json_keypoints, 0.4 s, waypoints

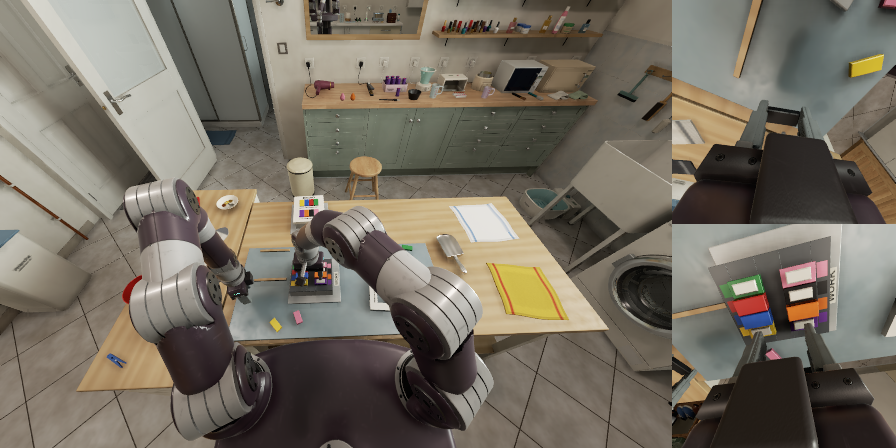R 405 76 115, 0 1 -100, -1 -100 -1, 56. L 358 307 83, 0 0 -100, -96 -29 0, 44. Base. Camera 20 2 850, 65 -2 -76, -3 -100 0
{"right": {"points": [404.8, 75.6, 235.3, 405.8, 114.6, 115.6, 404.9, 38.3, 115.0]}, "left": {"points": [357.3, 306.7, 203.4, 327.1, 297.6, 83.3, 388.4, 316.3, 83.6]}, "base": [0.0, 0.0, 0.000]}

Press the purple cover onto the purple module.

{"right": {"points": [359.3, -47.0, 230.3, 363.5, -8.5, 110.5, 356.6, -84.5, 110.1]}, "left": {"points": [397.1, 201.5, 235.2, 380.0, 181.2, 115.2, 413.3, 222.8, 115.2]}, "base": [-0.1, 0.2, 0.000]}
